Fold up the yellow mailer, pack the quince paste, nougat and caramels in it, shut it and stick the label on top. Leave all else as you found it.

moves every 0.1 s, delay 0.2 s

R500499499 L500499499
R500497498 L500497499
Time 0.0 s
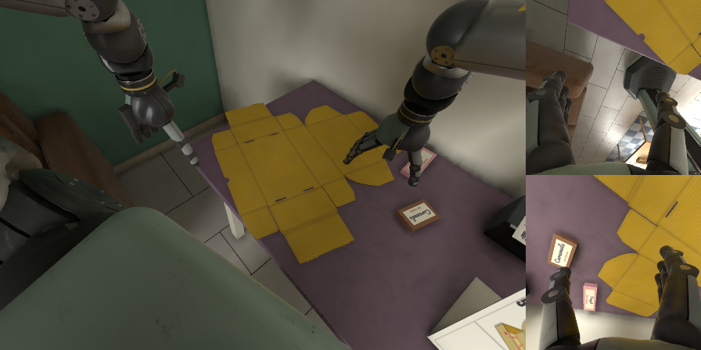C554 R570611336500600501417499556126t500425645i523574647m500574647r477574647e595518268 L447599340500600500584500445126t500576645i523426647m500426647r477426647e391500297 E534554

R500491498e499492501 L500490498e501492502
R500483499e499484501 L500482498e501483502
R500476499e499479501 L500476498e501478501
R500474498e499479500 L500474498e501478500
R501474498e499478500 L501475499e501478500
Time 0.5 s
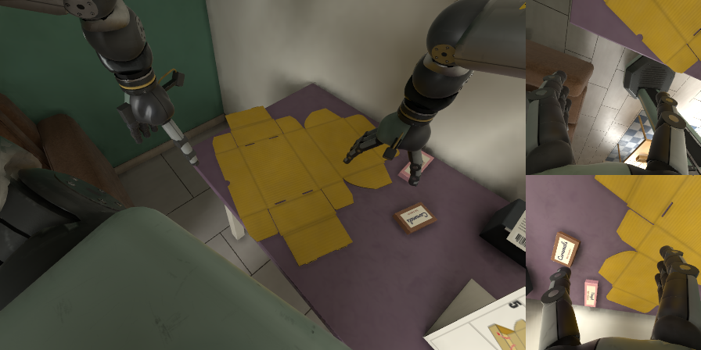C554 R570610336500600501417499556126t500425645i523574647m500574647r477574647e595518268 L447598340500600500584500445126t500576645i523426647m500426647r477426647e391499296 E534554

R501480498e499481501 L501480499e501480503
R500480499e499480502 L500479499e501480503
R500479499e498480502 L500478499e501479502
R500479499e499481501 L500479498e501480502
R500484498e500484502 L500485498e501482505
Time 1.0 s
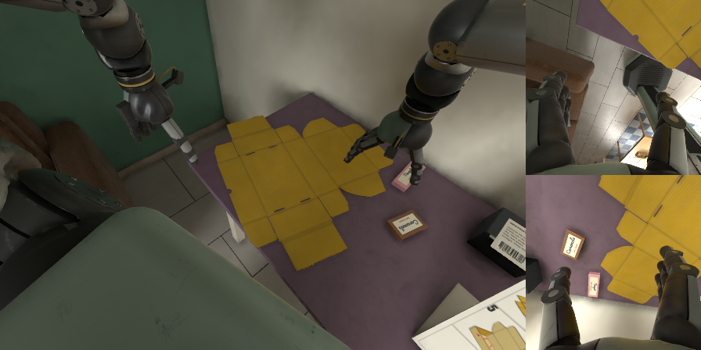C554 R570610336500600500417499556126t500425645i523574647m500574647r477574647e595517268 L447597340500600500584500445126t500576645i523426647m500426647r477426647e391499296 E534554

Re500491502 L501493498e500490506
R501499499
L500499499
hold
hold
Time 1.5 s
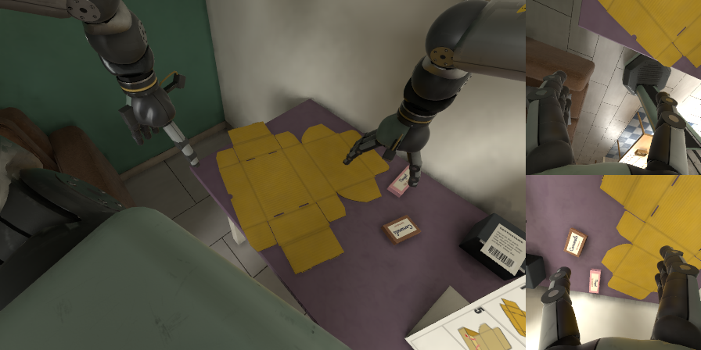C554 R570611336500600500417500556126t500425645i523574647m500574647r477574647e595518268 L447599340500600499584500445126t500576645i523426647m500426647r477426647e391500297 E534554

hold
B498504498
B495513493
B492524488
B488533483
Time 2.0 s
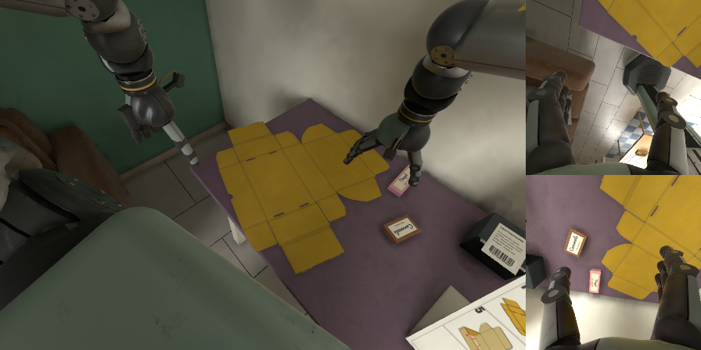C554 R569611336499600501417499556126t500425645i523574647m500574647r477574647e593518269 L446599340499600500584500445126t500576645i523426647m500426647r477426647e390500297 E534554

B485541479
B483549475
B482554472
B480558469
B479560469
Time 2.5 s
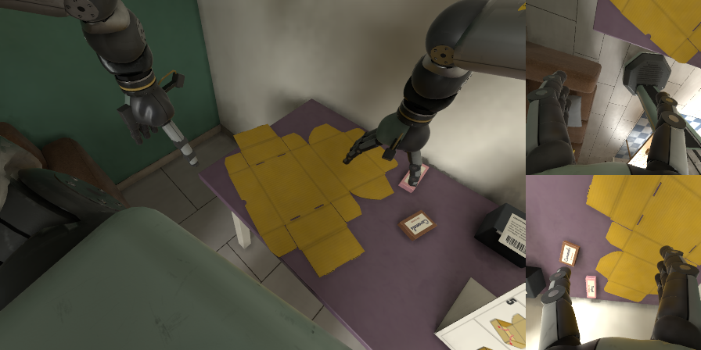C554 R570611336500600501417499556126t500425645i523574647m500574647r477574647e595518269 L447599341500600500584500445126t500576645i523426647m500426647r477426647e391500297 E534554

B479561469
B479560469
B480557470
B482553472
B484546476
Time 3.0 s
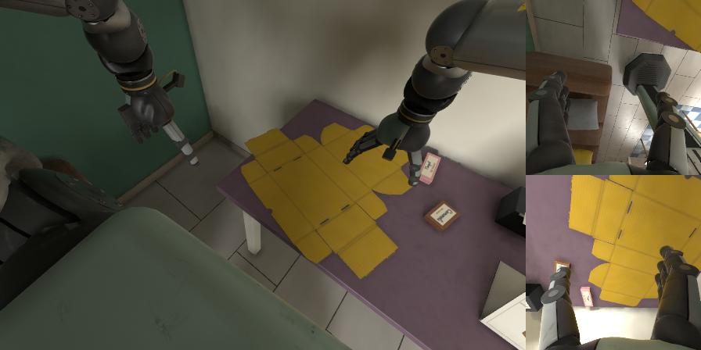C554 R570611336500600500417500556126t500425645i523574647m500574647r477574647e598518269 L447599340500600500584500445126t500576645i523426647m500426647r477426647e394500295 E534554

B486539480
B489530485
B493520489
B496510494
hold
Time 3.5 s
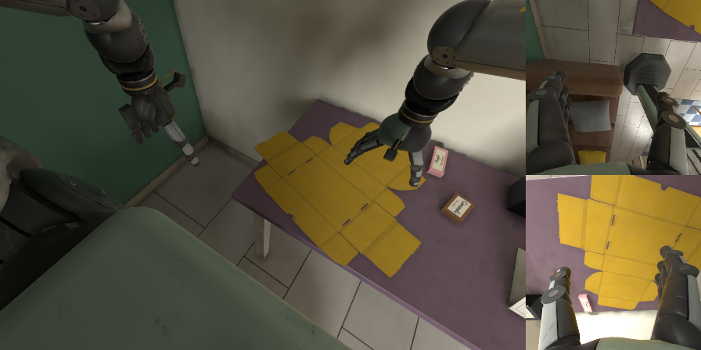C554 R571611336500600500417500556126t500425645i523574647m500574647r477574647e597518268 L448599340500600500584500445126t500576645i523426647m500426647r477426647e393500297 E534554

hold
R500499498
hold
hold
E491500
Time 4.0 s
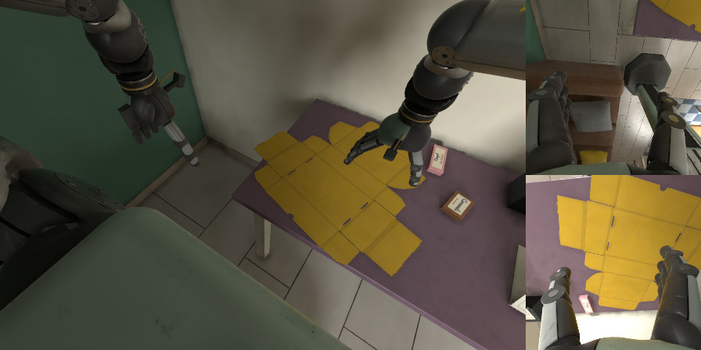C554 R570611336500600500417499556126t500425645i523574647m500574647r477574647e595518268 L447599340500600500584500445126t500576645i523426647m500426647r477426647e391500297 E534554

E468498
E435497
E408496
E395495
E404495
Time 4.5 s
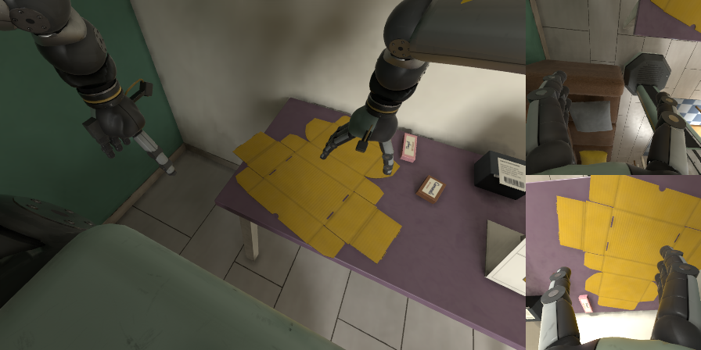C554 R551611346500600500409499541126t500425645i523574647m500574647r477574647e587518283 L429599330500600500592500460126t500576645i523426647m500426647r477426647e382500277 E524553

R501499499 E431497
hold
hold
hold
hold
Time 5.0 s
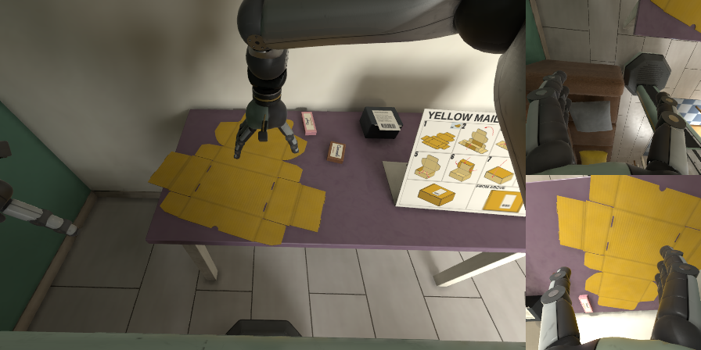C552 R500612357500600500400500501126t500425645i523574647m500574647r477574647e559519314 L395599293500600500600500500126t500576645i523426647m500426647r477426647e373500226 E500552

hold
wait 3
L501500500500498499500
L501501501501495498500
L501503502502492497500
L501504504502488495500e490515499
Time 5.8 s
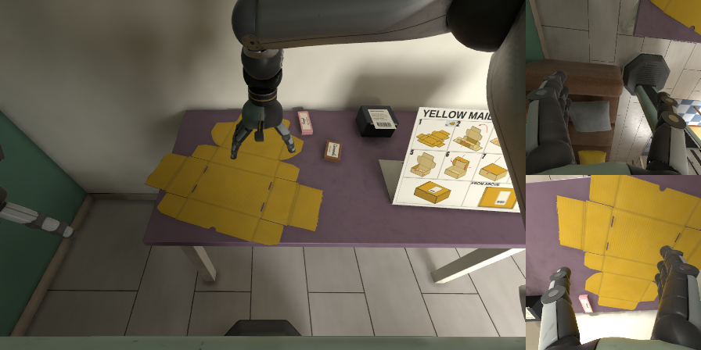C552 R500612357499600500400499500126t500425645i523574647m500574647r477574647e558519314 L395600293502600500600498504126t500576645i523426647m500426647r477426647e372501225 E500552

L501506506502485494500e487520500
L502508508502482493500e486523500
L503510509501480491500e485526501
L504512511500478489500e484530502
L506514513499476488500e484534504
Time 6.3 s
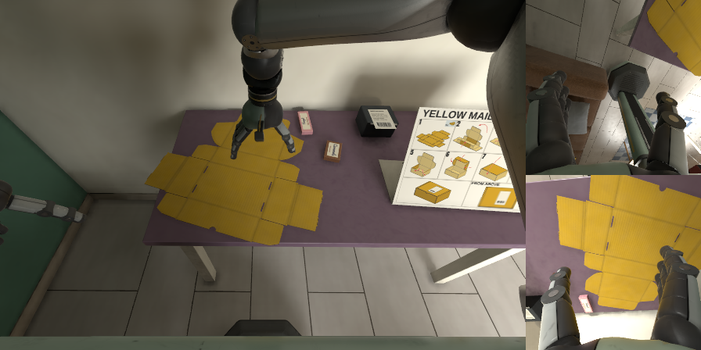C552 R500612357499600500400499500126t500425645i523574647m500574647r477574647e558519314 L395604297514599505593485534126t500576645i523426647m500426647r477426647e365512223 E500552

L509516514497475488500e484537508
L512518516496474487500e485540510
L515520518494473486500e487542515
L520522520491472485500e488546520
L524523522489473485500e491546525
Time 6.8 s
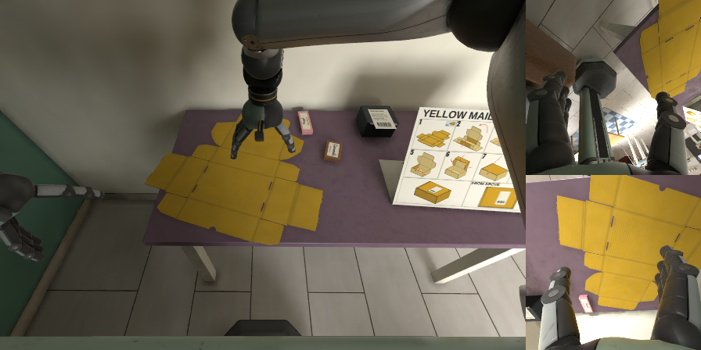C552 R500611357499600500400499500126t500425645i523574647m500574647r477574647e558519314 L401614306534593510560470574126t500576645i523426647m500426647r477426647e357532227 E500552

L528523523488475486500e495542528
L533523523485476488500
L537522523483476489500
L541522524481477490500e506534543
L544520524480479493500e511527549
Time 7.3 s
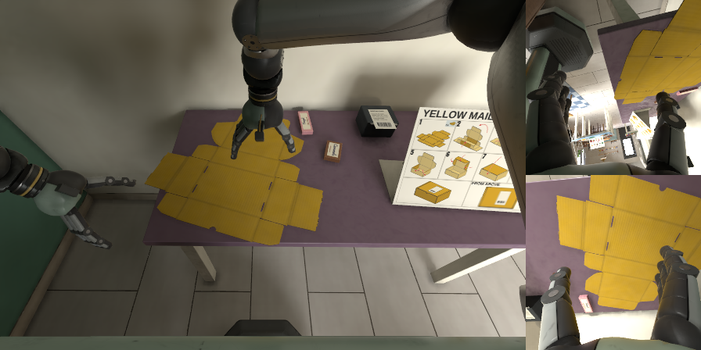C552 R500611357500600500400500500126t500425645i523574647m500574647r477574647e559518314 L417627319552585508510485598126t500576645i523426647m500426647r477426647e355555244 E500552

L546517524480480496500e515522552
L545517521480482499500e519518551
L543515519480483502500e523512551
R501499498 L542513517481483505500e526505551
L538512516483484507500e528499548
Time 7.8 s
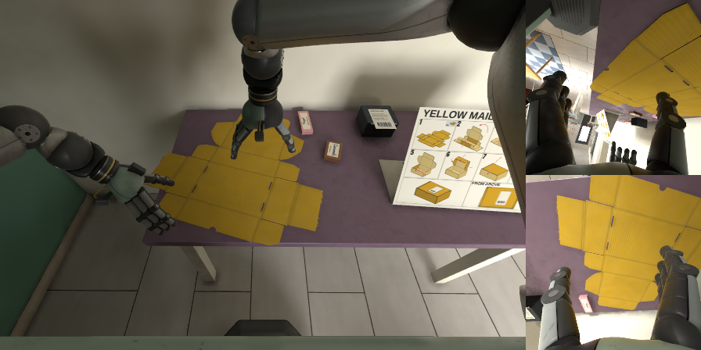C553 R500611357500600500400500500126t500425645i523574647m500574647r477574647e558518314 L442638332557582495474523594126t500576645i523426647m500426647r477426647e364567271 E500552

L534510516485485510500e532494548
L529507516487485512500e533487544
L525505516490484514500e534484540
L520504516492484515500e535482536
L515502516494485515500e535481531
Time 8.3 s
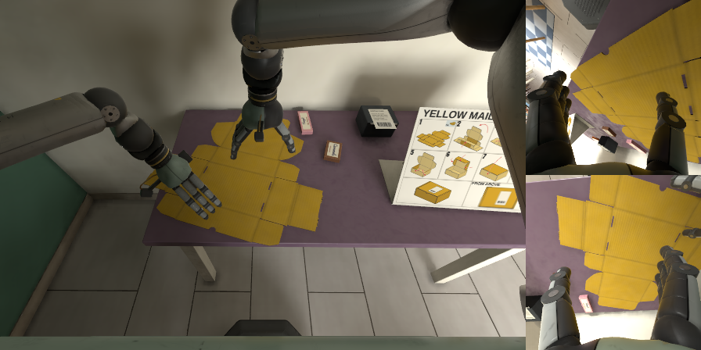C553 R500612357500600500400500500126t500425645i523574647m500574647r477574647e558518314 L458644341542590487442538572126t500576645i523426647m500426647r477426647e381562295 E500552

L510500517497485515500e533478529
L506498517499485515500e532477523
L504496518500486514500e532479520
L502495517502487513500e529480516
L500493516503488511500e526481512
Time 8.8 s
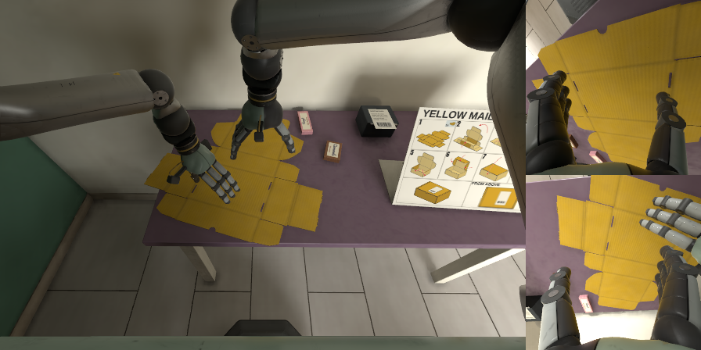C553 R500611357500600500400500500126t500425645i523574647m500574647r477574647e558518313 L463644351520597490416522549126t500576645i523426647m500426647r477426647e398550309 E500552

L499492515504490510500e524484510
L498494512503492508500e521488508
L498493510503493507500e517489506
L499494507503494505500e513492504
L499496504502496503500e510495503
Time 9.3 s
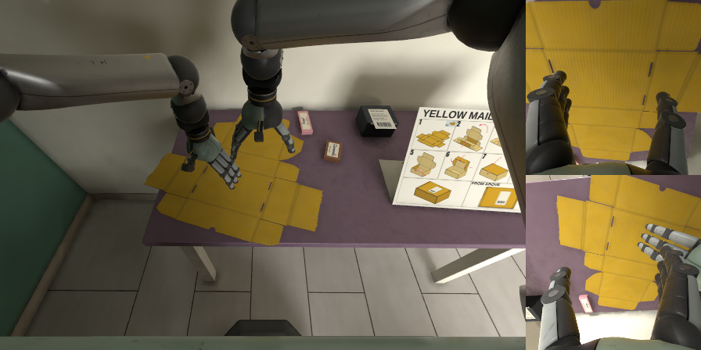C553 R500612357499600500400499500126t500425645i523574647m500574647r477574647e558518313 L461641359504600498406504533126t500576645i523426647m500426647r477426647e409542314 E500552

L500498501
hold
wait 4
L501498498
hold
hold
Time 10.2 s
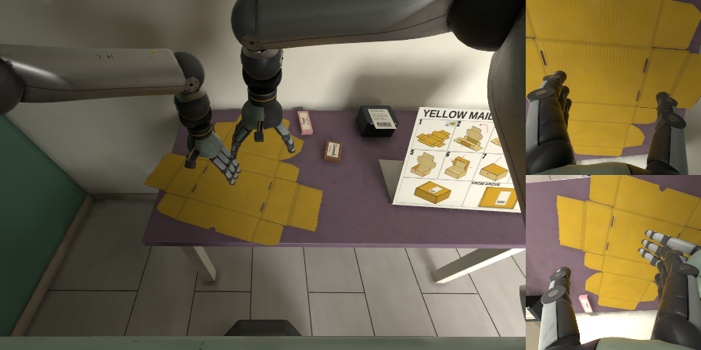C553 R500612357499600500400499500126t500425645i523574647m500574647r477574647e558518313 L461640361501600499405501530126t500576645i523426647m500426647r477426647e410540314 E500552

hold
R503510504502502500500t500503500i500497500m500497500r500497500 L501504499t500496500i500504500m500504500r500504500
R505522510504504500500t500507500i500493500m500493500r500493500 L500508498t500493500i500507500m500507500r500507500
R507532515505506501500t500510500i500490500m500490500r500490500 L500513498t500490500i500510500m500510500r500510500
R508537518506507501500t500511500i500490500m500490500r500490500 L500515499t500489500i500510500m500510500r500510500
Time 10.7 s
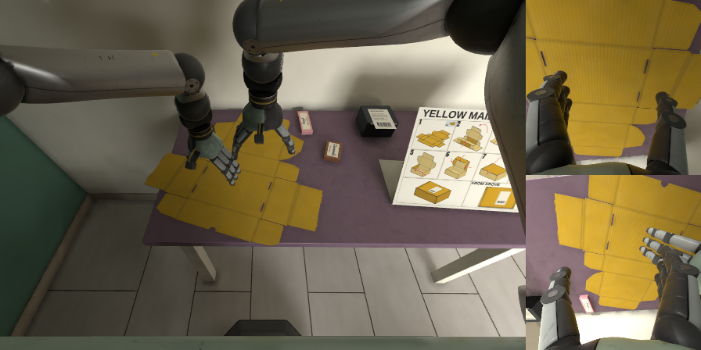C553 R501617359500600503400500503125t500428645i523570647m500570647r477570647e558521315 L461642361501600499405501530125t500572645i523430647m500430647r477430647e411541314 E500552

R510541518507508500500t500509499i500491499m500491499r500491499 L501516499t500490500i500505500m500505500r500505500
R509540518507507500500t500503501i500498500m500498500r500498500 L500516498t500496502i500502501m500502501r500502501
R508540519507507501500t500495500e497526506 L499516498501500501500t500505500i500500499m500500499r500500499
R508540519507507501500t500497500i500499500m500499500r500499500 L500516498t500503499i500504499m500504499r500504499
R509541519508508501500t500502499 L500517498t500498498i500503499m500503499r500503499
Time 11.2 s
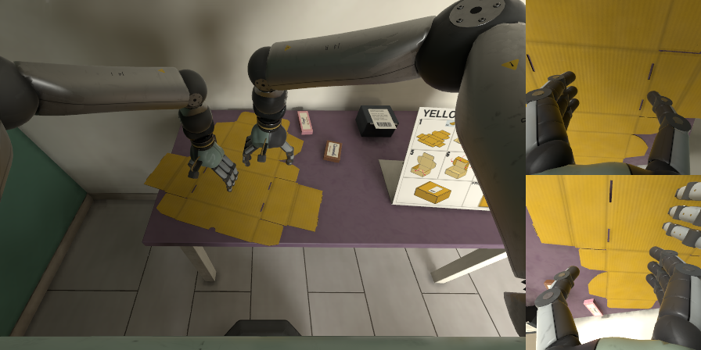C553 R505636369500599513401498516105t500437646i523560647m500560647r477560647e559533318 L460650360501600499405501530107t500562646i523438647m500438647r477438647e411545315 E500552

R508539518507507501500t500506499 L500516499i500503500m500503500r500503500
R506532513505505500500t500508500i500497500m500497500r500497500 L500514499t500497500i500503500m500503500r500503500
R504524507504503500500t500518501i500491501m500491501r500491501 L500512499t500487502i500508501m500508501r500508501
R502516503t500501500i500500499m500500499r500500499 L500511498t500499500i500500501m500500501r500500501
R501512500i500502500m500502500r500502500 L501509498t500499499i500498500m500498500r500498500
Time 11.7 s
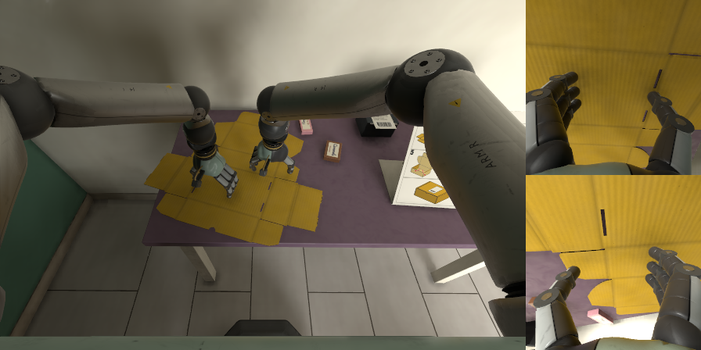C553 R508658379502597524404495528096t500443646i523556647m500556647r477556647e556550320 L460660360500600500405500530099t500561645i523444646m500444646r477444646e413552316 E500552

L501505499t500503499
R502504498t500494499
R502504498t500495499
Rt500495499 Lt500501500
L501502498i500498500
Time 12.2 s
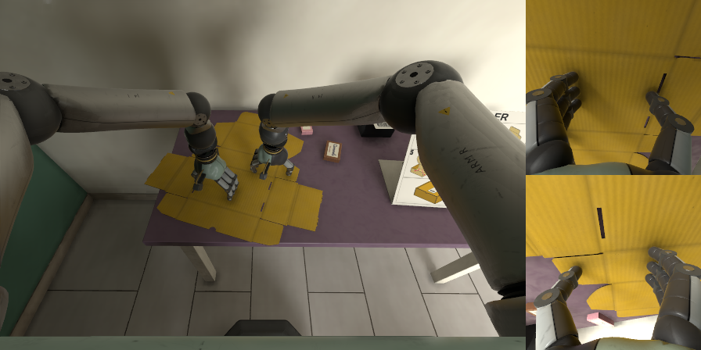C552 R509660380502597525404495528098t500442645i523558647m500558647r477558647e556552321 L460663361500600500405500530099t500559645i523443647m500442647r477442647e413553317 E500552

R502504495500499500500 L503502493500498500500m500499500
R502503492500497500500t500496499e502497500 L505502487500496500500
R503503488500494500500 L507501480500494500500e496501499
R503503485499492500500 L508501475500493500500e495501499
R504503484499492500500t500498500 L509501473500492500500e495502498
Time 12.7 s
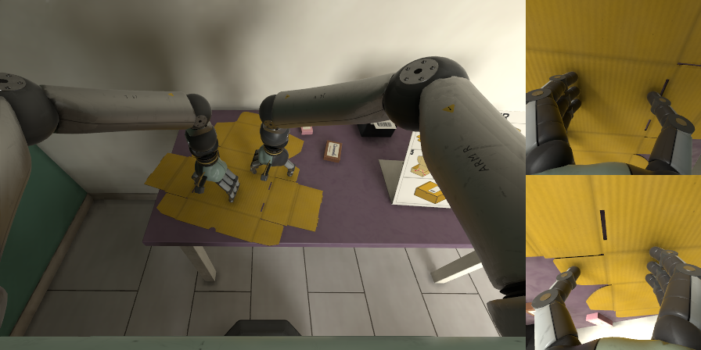C553 R509661378501597525403495524102t500439644i523560646m500558647r477558647e558550321 L462663356501600500403500525102t500561645i523442646m500442647r477442647e412553316 E500552

R504503484499492500500e513504500 L509501474500492500500
R503503485500492500500t500500501i500496501e514506500 L509502474500492500500t500498500
R503503485500492500500t500501501e513505499 L509502474499492500500
R503503485499492500500i500495501 L509502474499493500500
R504503484499492500500t500502501i500497501 L509501474499493500500t500497500
